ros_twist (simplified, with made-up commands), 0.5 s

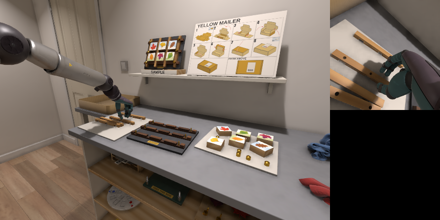R 704 197 866, 0 0 -100, 98 18 0, 23, tips 15 28 124, 24 66 125, 6 65 125, -10 40 66, -21 39 60. Base. Camera 259 -519 1153, 71 64 -30, 66 -75 -1

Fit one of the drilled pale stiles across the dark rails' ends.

twist: {linear: {x: 0.004, y: 0.000, z: -0.041}, angular: {x: 0.00, y: 0.00, z: 0.00}}
gripper: {position: 0.028}
thumb: {thumb_x: 0.000, thumb_y: -0.006, thumb_z: 0.000}
index: {index_x: 0.000, index_y: 0.004, index_z: 0.000}
middle: {middle_x: 0.000, middle_y: 0.007, middle_z: 0.000}
ring: {ring_x: 0.000, ring_y: 0.000, ring_z: 0.000}
little: {little_x: 0.000, little_y: 0.000, little_z: 0.000}
cmd_vel: {linear: {x: 0.000, y: 0.000}, angular: {z: 0.000}}
